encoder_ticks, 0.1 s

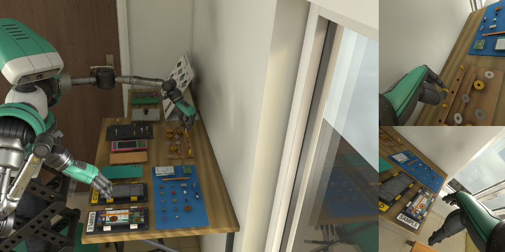R joints -4 46 60 135 72 -109 5, 322 -435 1029, 0 0 -100, 100 0 0, 96, tips 15 -12 123, 21 106 124, 4 106 125, -13 107 122, -28 104 102. L joints 95 26 -82 55 91 -55 -11, 706 107 940, 1 -2 -100, -79 62 -2, 0, tips 15 -36 124, 17 -54 125, 7 -44 63, -10 -41 57, -21 -41 51. Torso joints 220. Base. Camera 495 -1339 1761, 13 87 -48, 99 -14 3
2002,2575,2736,3583,2865,803,2107,96,15,-12,123,21,106,124,4,106,125,-13,107,122,-28,104,102,3126,2338,1111,2674,3080,1418,1923,0,15,-36,124,17,-54,125,7,-44,63,-10,-41,57,-21,-41,51,220,0,0,2048

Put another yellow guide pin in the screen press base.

2002,2575,2736,3584,2865,803,2108,96,15,-12,123,21,106,124,4,106,125,-13,107,122,-28,104,102,3126,2450,1138,2842,3102,1378,1900,1,17,-47,120,19,-43,121,7,-45,63,-11,-43,56,-21,-42,51,220,0,0,2048
